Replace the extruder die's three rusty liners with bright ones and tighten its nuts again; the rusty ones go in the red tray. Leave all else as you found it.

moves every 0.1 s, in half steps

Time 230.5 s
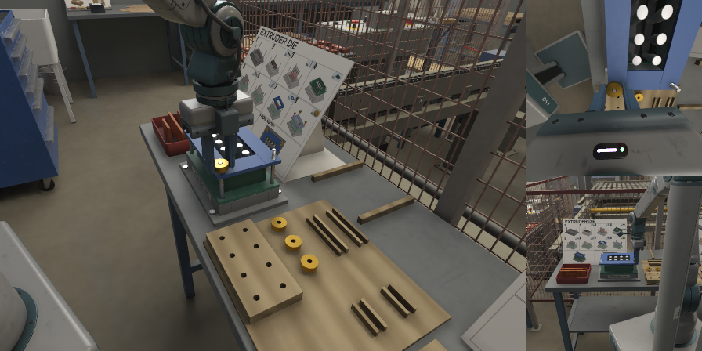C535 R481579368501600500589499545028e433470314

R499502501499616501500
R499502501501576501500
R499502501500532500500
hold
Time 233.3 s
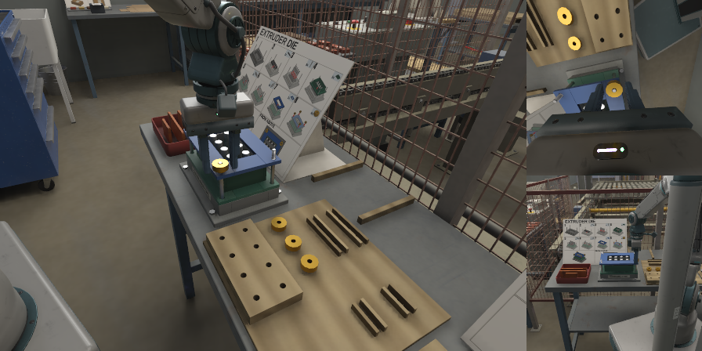C535 R481580369500600500412500453039e444473305

R500500500500374500500
R500500500500374500500e539516469
R500500500500374500500
R501500499501372501500
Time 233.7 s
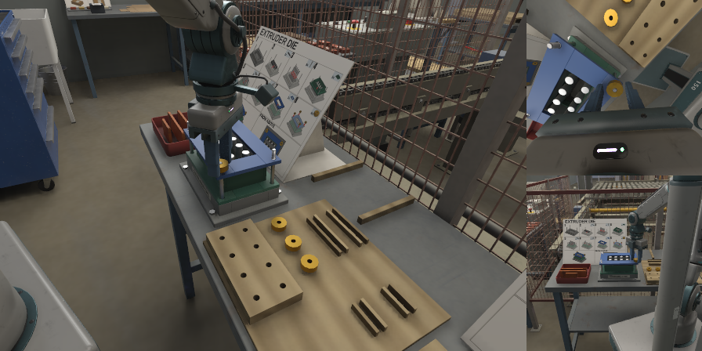C535 R481580369500600500479500402039e451476299

R500500500500372500500
R500500500500372500500
R500500500500374500500
R500500500501382501500
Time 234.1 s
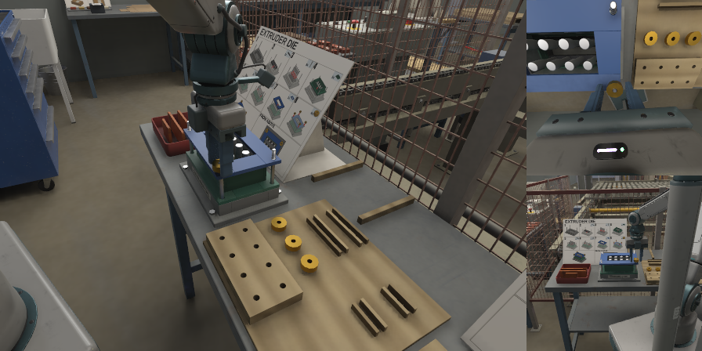C535 R481580369500600500562500422039e461482292

R500500500501422501500
hold
hold
R500500500500500500500
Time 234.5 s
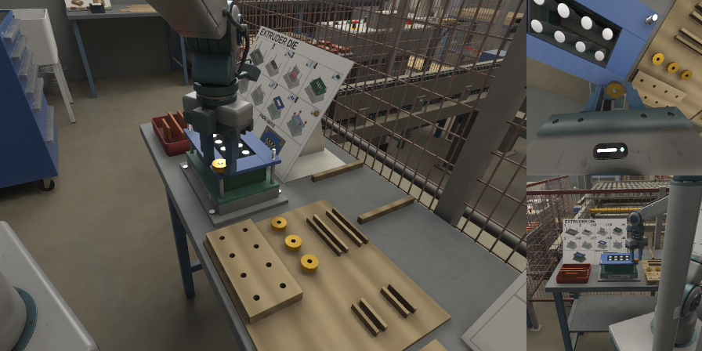C535 R481580369500600501585500448039e466486289

hold
hold
R500500500500550500479e481484512
R500500500500598500500
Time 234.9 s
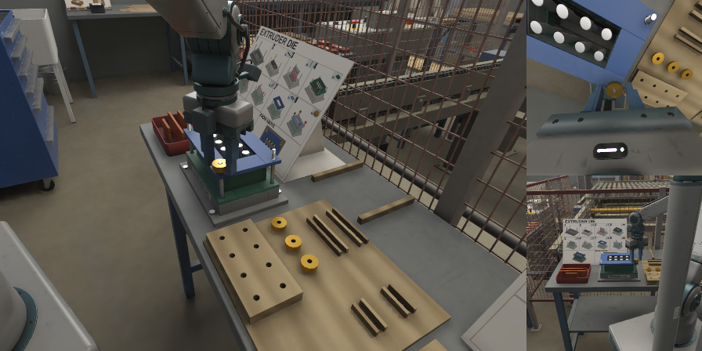C535 R481580368500600501580501440028e465485289

R499500501499626499500
R497500500499626499500
R497500500500628500500
R499500501500628500500
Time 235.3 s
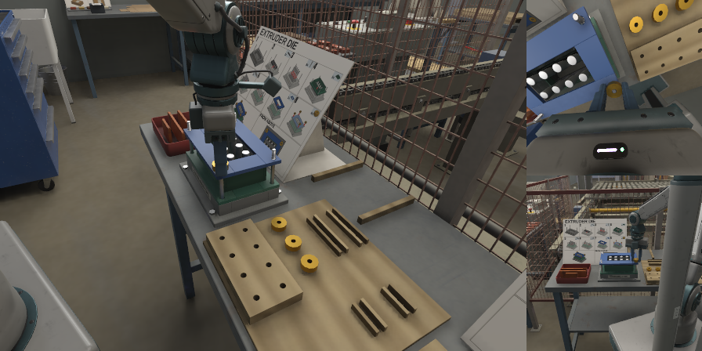C535 R481580368500600501505501400027e454477296

R499500501499628501500
R499500501499626501500e464484532
R499500501499626501500
R499500501499626501500
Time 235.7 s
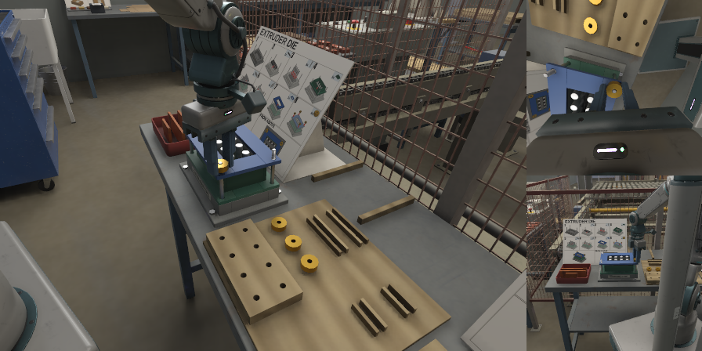C535 R481580368500600501427501432027e445473303

R497500503499628501500
R497500503499628501500
R497500503499628501500
R500500503499626501500e488496517
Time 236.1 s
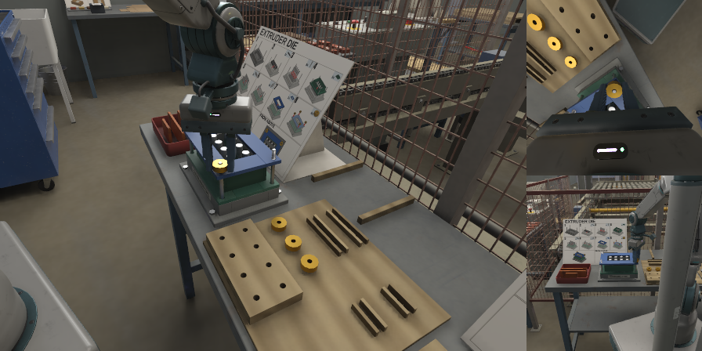C535 R481580368501600501401501514027e439471308

R500500503499626501500
R500500503499626501500
R500500503500628500500
R500500503500628500500
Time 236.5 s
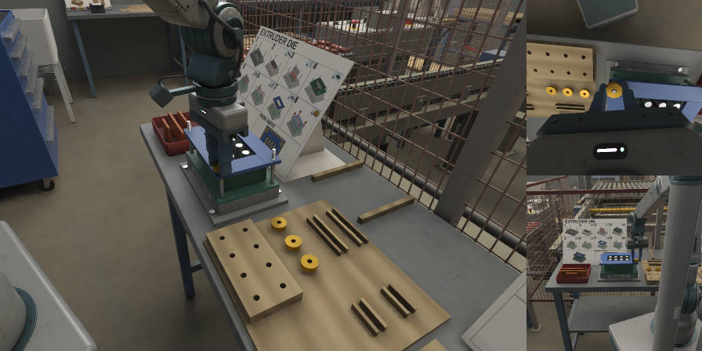C535 R481580368501600500447500585027e437471311

R500500503500628500500
R500500503500626500500
R500500503500626500500e496500507
R500500503500626500500
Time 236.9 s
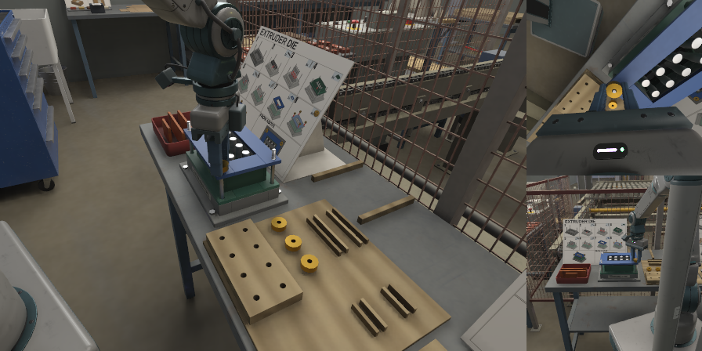C535 R481580368501600500531500595027e434470313

R500500503500628500500
R499500501500628500500
R499500501500628500500
R499500501500618500500
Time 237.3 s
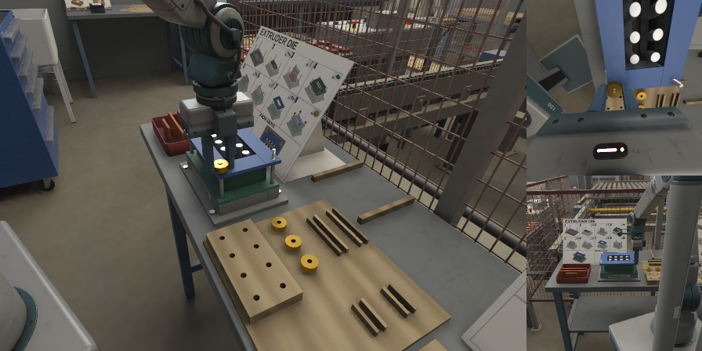C535 R481580368501600500593499536027e432470315

R499500501500578500500
R499500501500534500500
hold
hold
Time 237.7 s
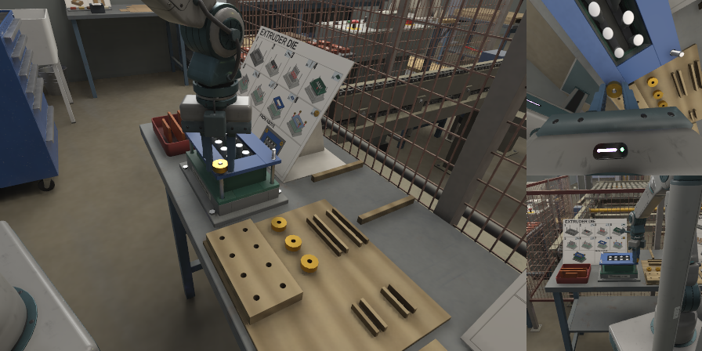C535 R481580368501600500600499501027e432470316

R499500501501450501515
R499500501501400501512
R500500500500372500500
R501500499500372500500e515502486
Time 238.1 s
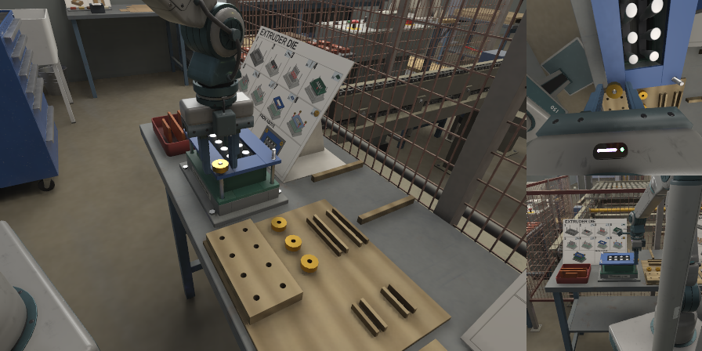C535 R481580369500600501585499552039e432470315

R499500499500372500500
R500500497500372500500
R500502500500372500500
R500502500500374500500
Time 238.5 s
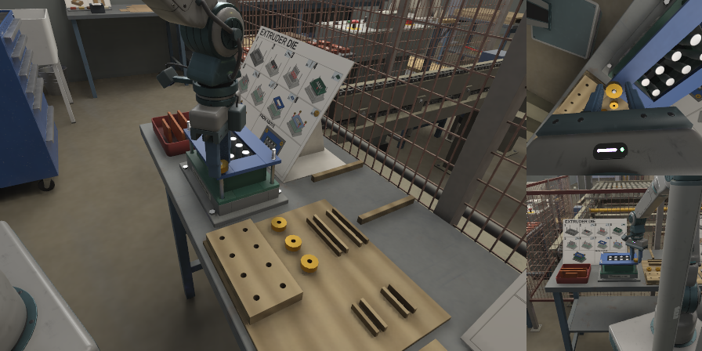C535 R481580369500600500514499599039e435470313

R500500500500374500500
R500498500500372500500e515504483
R500500500500372500500
R501500499500372500500
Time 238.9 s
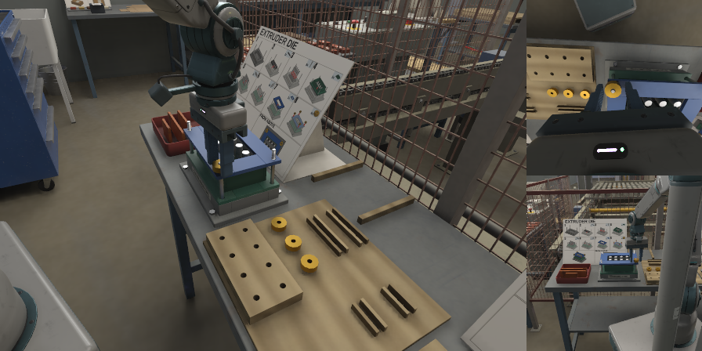C535 R481580369500600500433500574039e438471310

R500500500500374500500
R500500500500374500500
R500500500501372501500e525506479
R500500500501372501500
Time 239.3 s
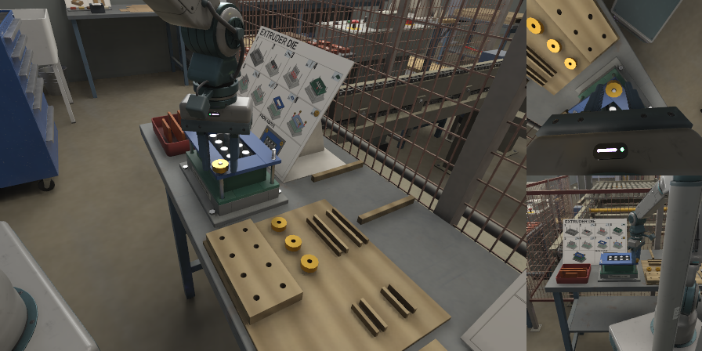C535 R481580369500600500400500495039e441472307

R500500500500372500500
R500500500500374500500
R500500500500374500500e533514471
R501500499501374499500
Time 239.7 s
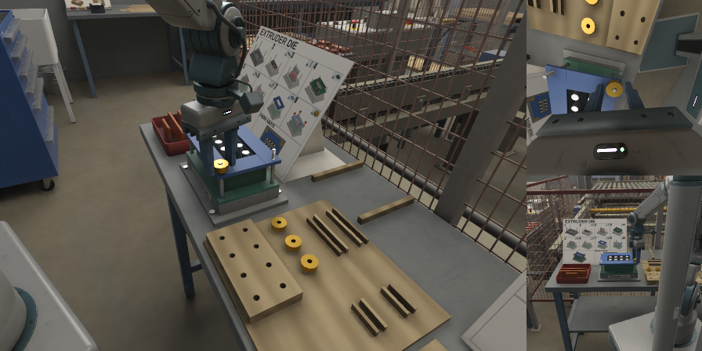C535 R481580369500600500440500420039e447474302

R501500499501372499500
R500500500500372500500
R500500500500372500500e556530463
R500500500500374500500
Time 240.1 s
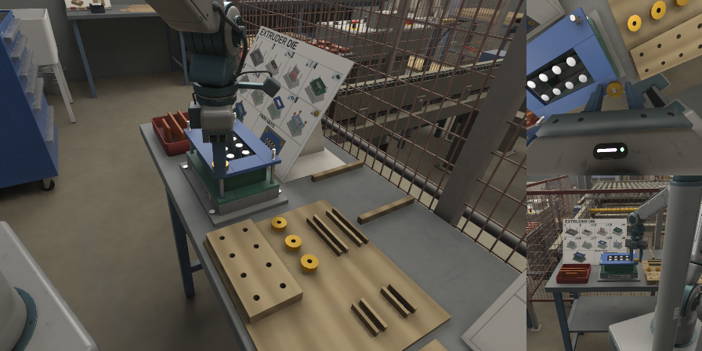C535 R481580369501600500523500403039e455478295

R500500500500374500500
R500500500500382500500
R500500500500422500500
R500500500500466500500
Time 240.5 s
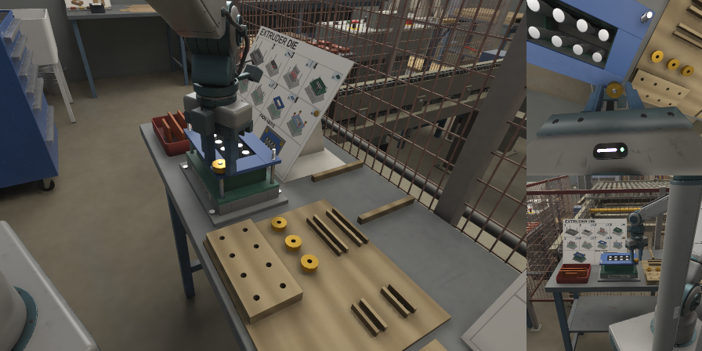C535 R481580368501600501584500445039e466486289

hold
hold
hold
hold
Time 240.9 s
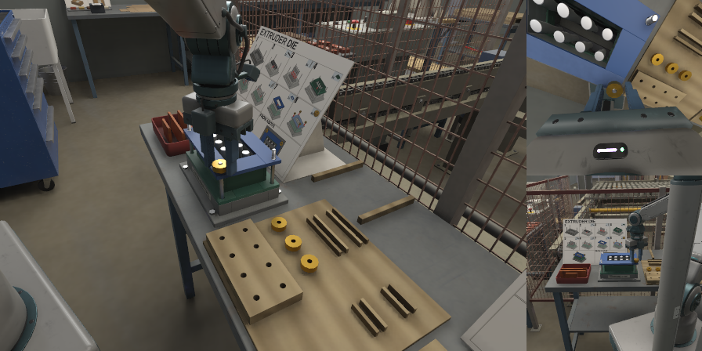C535 R481580369501600500585500448039e466486289

R500500500500550500479
R499500499500598500500
R497500500500626500500
R497500500500628500500
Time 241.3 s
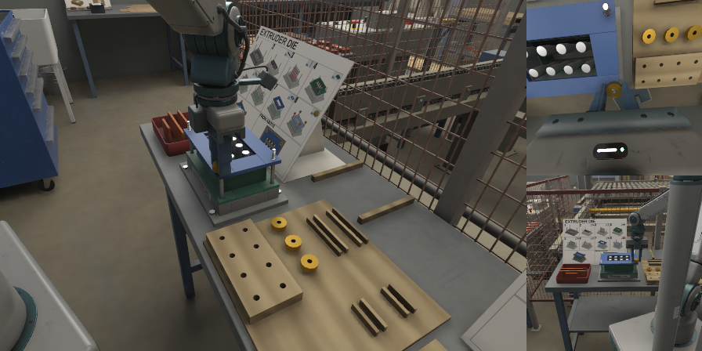C535 R481580368500600501537500407027e459480293

R497500500500628500500
R497500500500628500500
R497500500500628500500
R497500503500628500500
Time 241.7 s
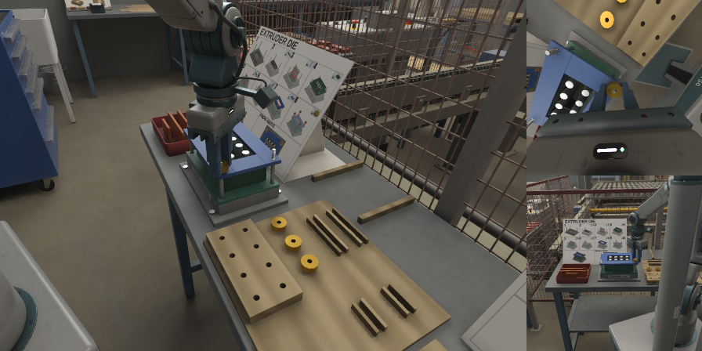C535 R481580368501600500452501412027e449474301

R497500503499628501500e470490526
R497500503500626500500
R497500503500626500500
R497500503500628500500
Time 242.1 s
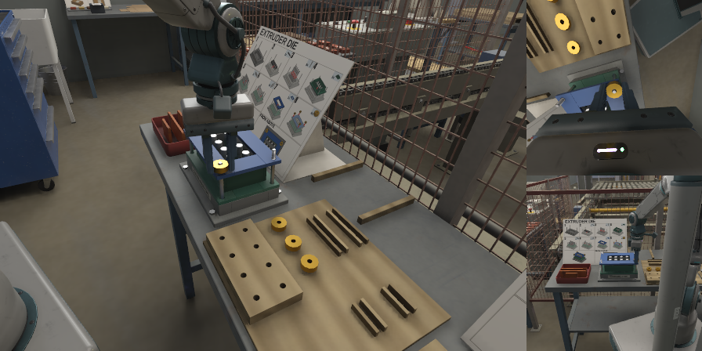C535 R481580368501600500402501480027e442472306

R498500504500628500500
R498500504501626501500
R498500504500626500500
R500500503500628500500e490496512
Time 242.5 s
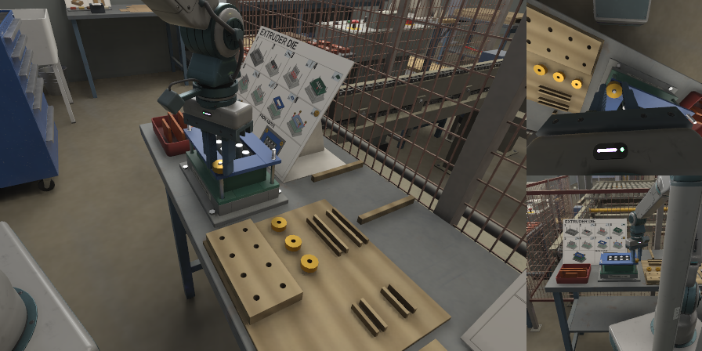C535 R481580368501600500422500563027e438471310

R500500503500628500500
R500500503500626500500
R500500503500626500500
R500500503500628500500
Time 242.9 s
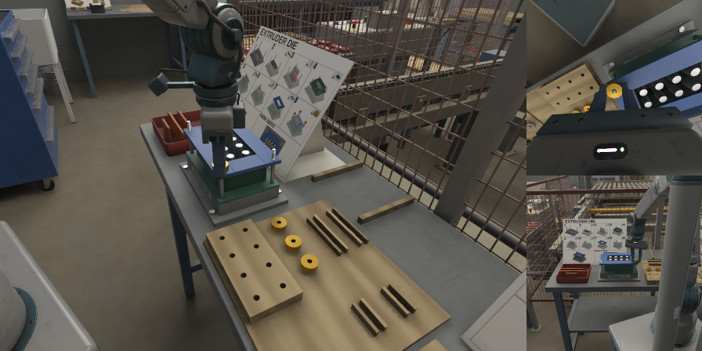C535 R481580368500600500499500600027e435470312

R500502503500628500500
R500502503500626500500
R500500503500626500500
R500500500500628500500
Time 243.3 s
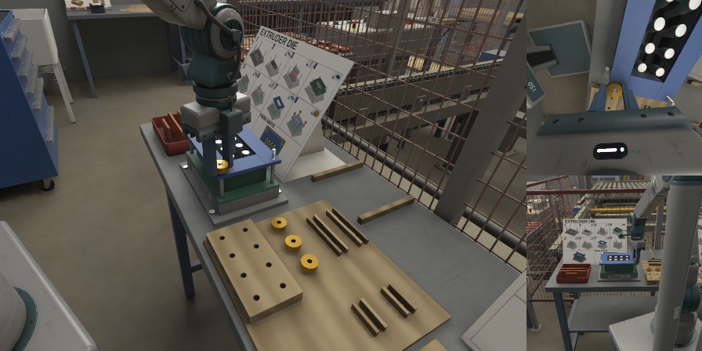C535 R481580368501600501576499565027e433470314

R500500500499628501500
R500500500499620501500e498500504
R499500501500578500500
R499500501500534500500
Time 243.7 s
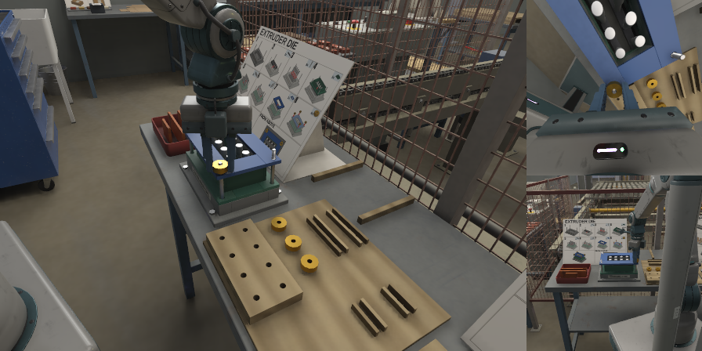C535 R481580369501600501600499503027e432470316

hold
hold
R499500501500450500515
R500500500500400500512
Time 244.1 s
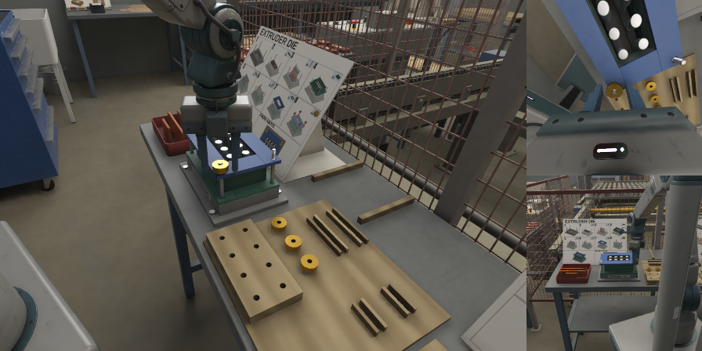C535 R481580369501600501598499522042e432470316

R501500499500374500500
R501500499500372500500
R500500500500372500500
R499502499500372500500
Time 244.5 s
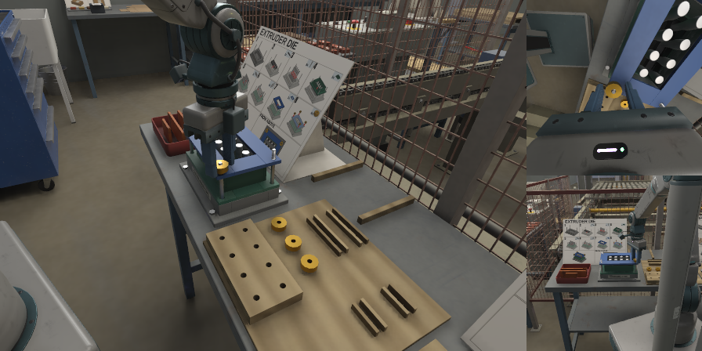C535 R481580369501600501545499589039e434470314

R499502499500374500500e516504488
R500500500500374500500
R500498500500372500500
R500498500500372500500
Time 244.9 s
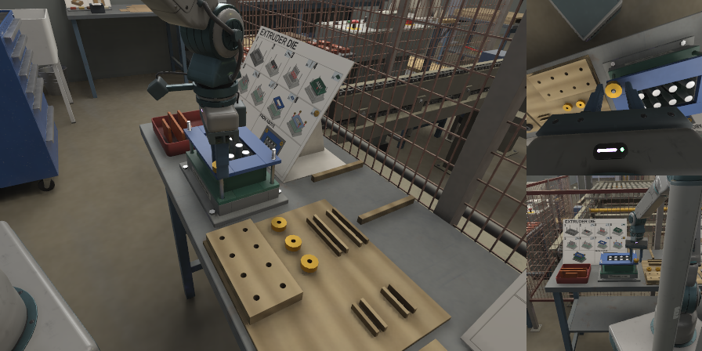C535 R481580369501600501460500592039e436471311

R500500500500372500500
R500500500500374500500
R500500500500374500500e522506482
R500500500500372500500
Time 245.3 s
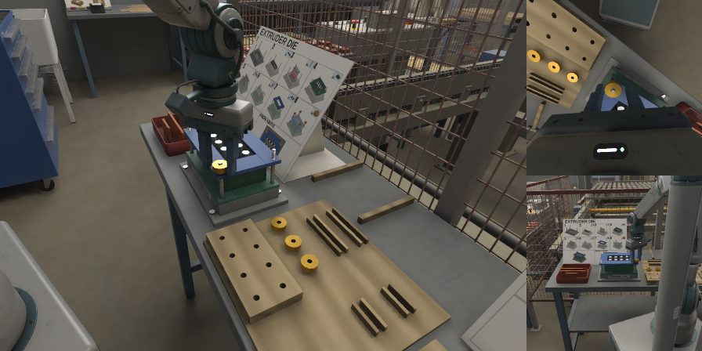C535 R481580369500600500404500528039e439471309

R501500499500372500500
R500500500500372500500
R500500500500374500500
R501500499500374500500e532512473
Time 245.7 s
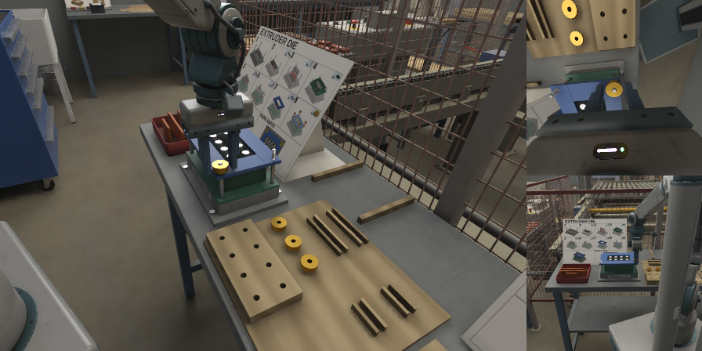C535 R481580369500600500417500444039e443473305

R500500500500374500500
R500500500500372500500
R500500500500372500500
R500500500501372501500
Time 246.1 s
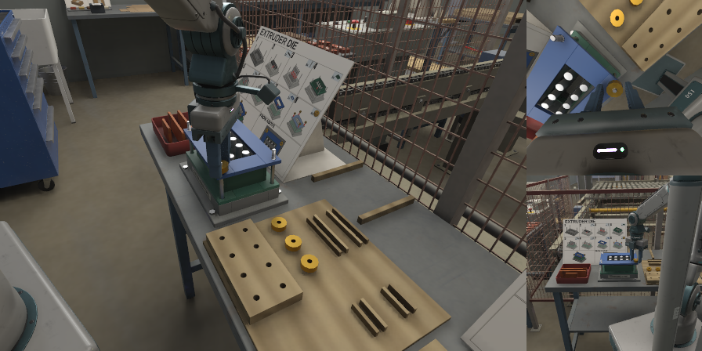C535 R481580369500600500491500400039e451476299

R500500500501374501500
R500500500500374500500e556534461
R500500500500374500500
R501500499500380500500
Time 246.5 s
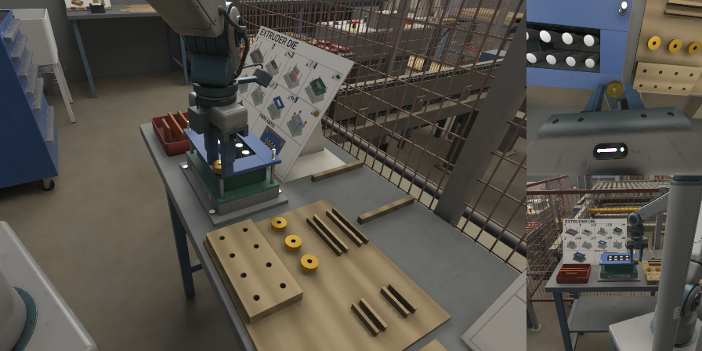C535 R481580369500600500570500429039e461482292

R501500499500422500500
R499500501500468500500
R499500501
hold
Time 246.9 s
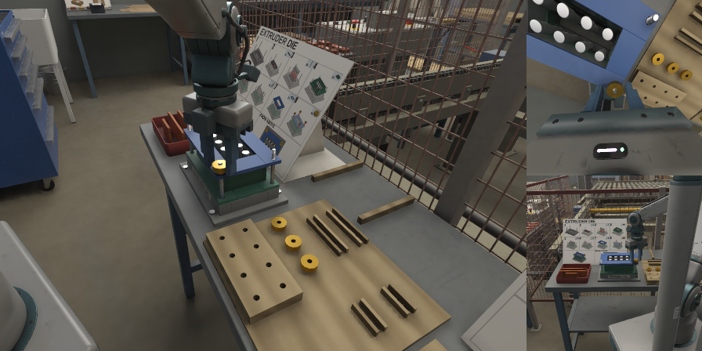C535 R481580369500600500585500448039e466486289

hold
hold
R500502500500548500479
R500502500500596500500
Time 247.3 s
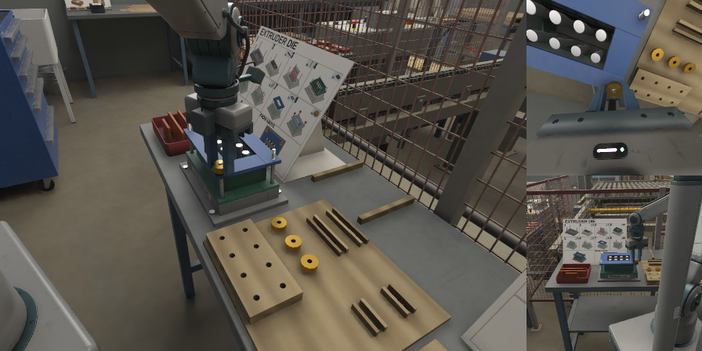C535 R481580368500600500573500432027e465485290

R499500501500626500500
R497500500500628500500
R497500500500628500500
R499500501500626500500
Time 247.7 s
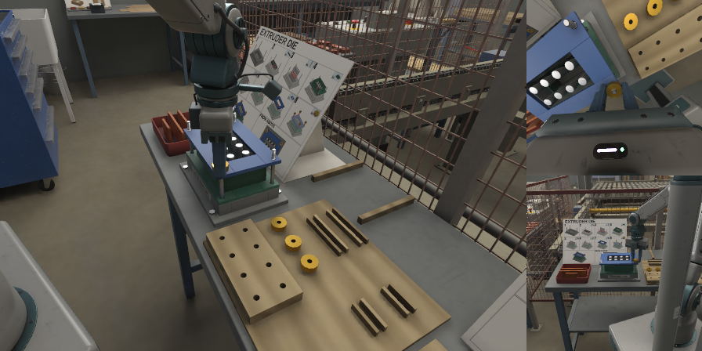C535 R481580368500600501494501400027e453477297

R499500501500628500500
R499500501500628500500
R499500501500628500500
R499500501499626501500e474490525
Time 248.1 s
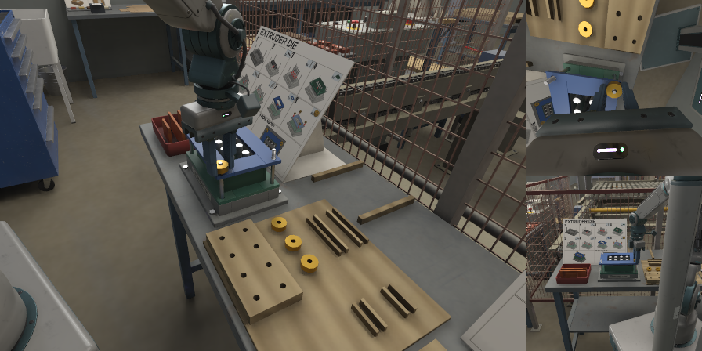C535 R481580368500600501419501441027e445473304

R497500503499626501500
R497500503499626501500
R497500503499628501500
R500500503499628501500
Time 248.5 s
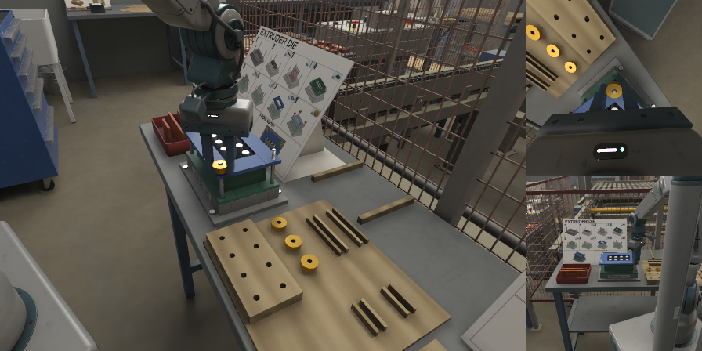C535 R481580368501600501403500524027e440471308

R500500503499628501500
R500500503499626501500e491500511
R500500503500626500500
R500500503500626500500
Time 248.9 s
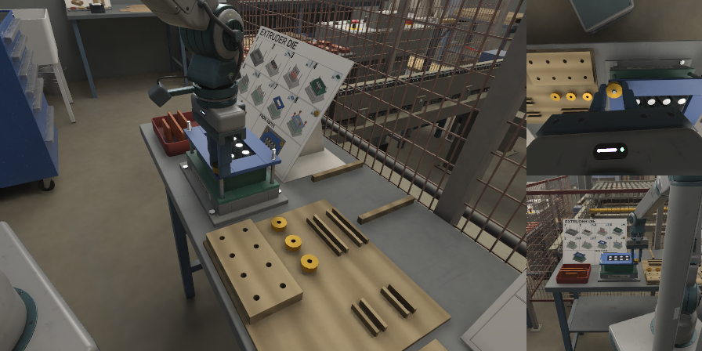C535 R481580368501600501456500590027e437471311

R500500503500628500500
R500500503499628501500
R500500503499628501500
R500500503500626500500
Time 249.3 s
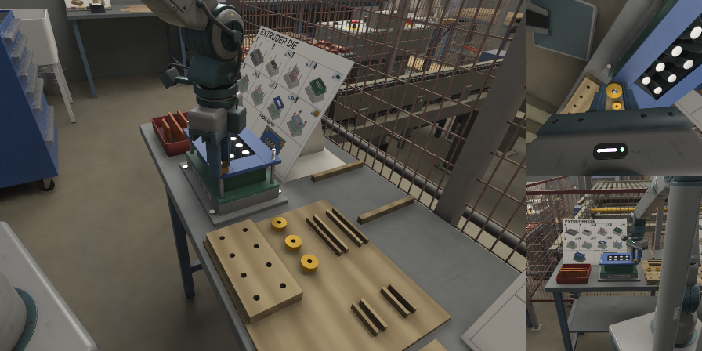C535 R481580368500600500542499591027e434470313

R500500503500626500500
R499500501500626500500
R499500501499628501500
R499500501499620501500e497500506
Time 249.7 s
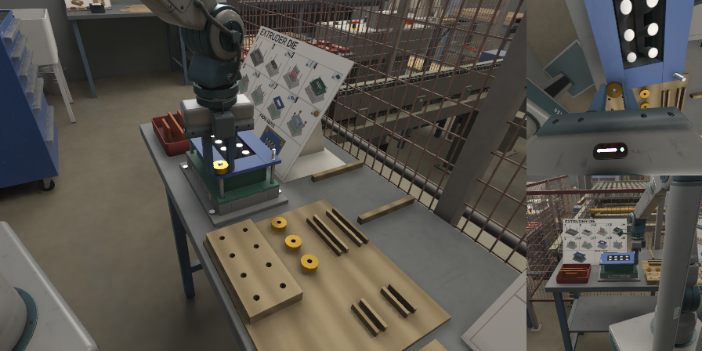C535 R481580368501600501596499526027e432470316

R499500501499578501500
R499500501499532501500
R499500501500506500500
hold
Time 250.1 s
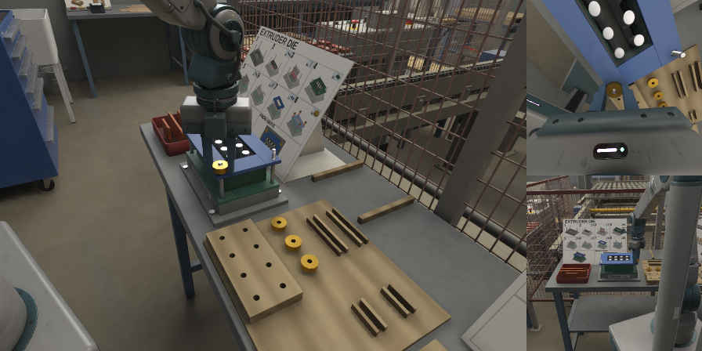C535 R481580368501600501600499502027e432470316

hold
hold
R499500501500452500515
R499500501500406500512
R500500500500378500500
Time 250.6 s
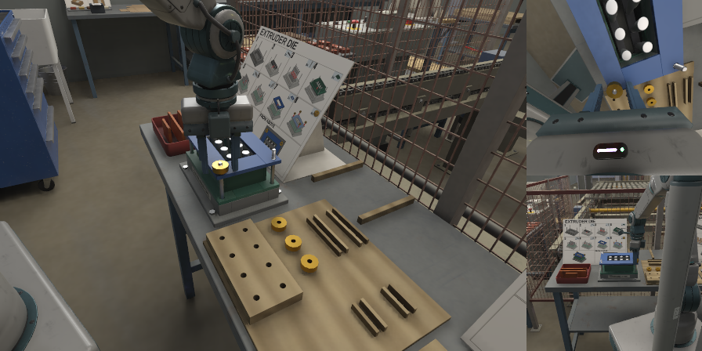C535 R481580369501600501595499531040e432470315

R501500499500378500500
R501500499500378500500
R499500499500378500500
R499500499500378500500e516502488
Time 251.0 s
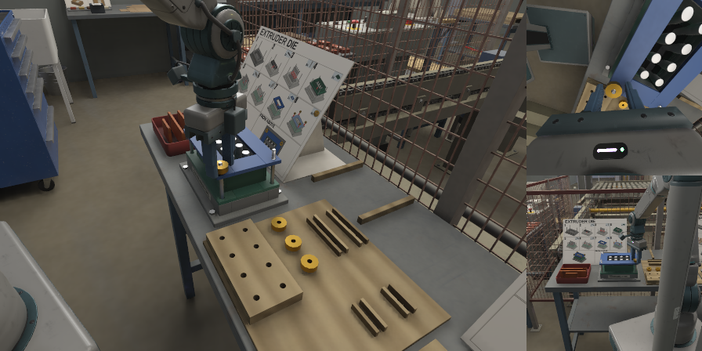C535 R481580369501600501540499592039e434470314

R500500500500378500500
R500500500500380500500
R500500500500380500500
R500500500500378500500
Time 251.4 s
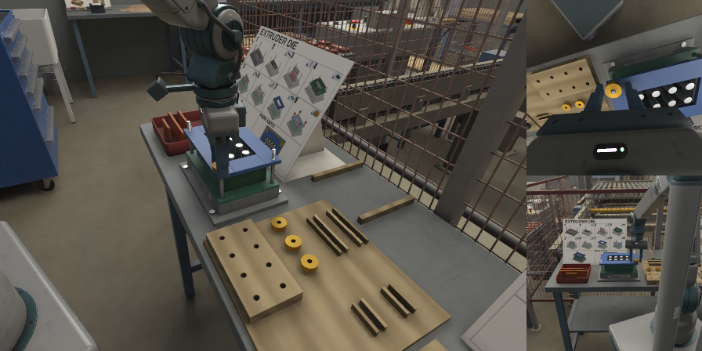C535 R481580369501600501459500591039e436471311

R501500499500378500500
R500500500500378500500e520506484
R500500500500378500500
R500500500500380500500
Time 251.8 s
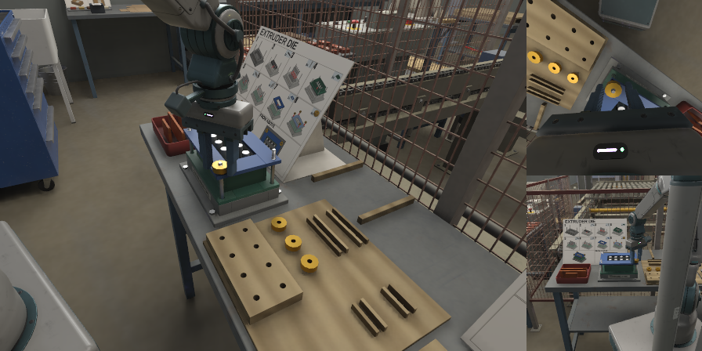C535 R481580368500600500405500530039e440472308

R500500500500388500500
R499500501500426500500
R500500500500468500500
R500500500
